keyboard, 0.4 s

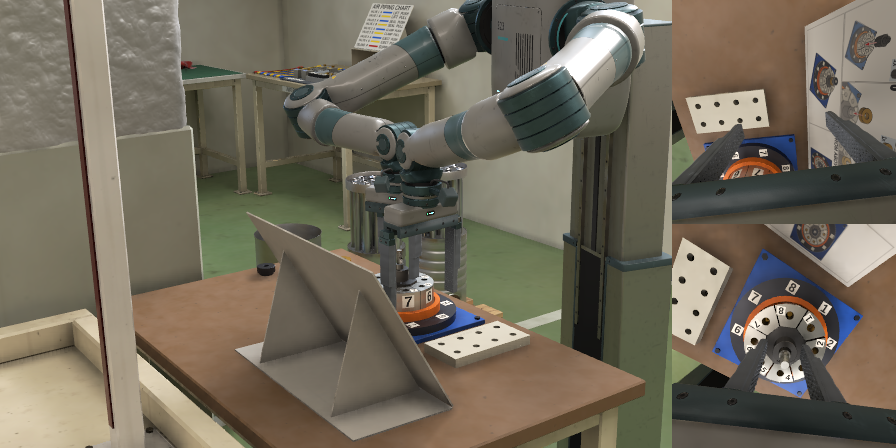R 108 618 1797, 0 100 0, -83 0 56, 52. L 131 587 1576, -1 100 1, -82 0 -58, 128. Base. Camera 725, -1 28 96, 100 3 0

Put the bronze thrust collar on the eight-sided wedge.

R> d9 r15 w42
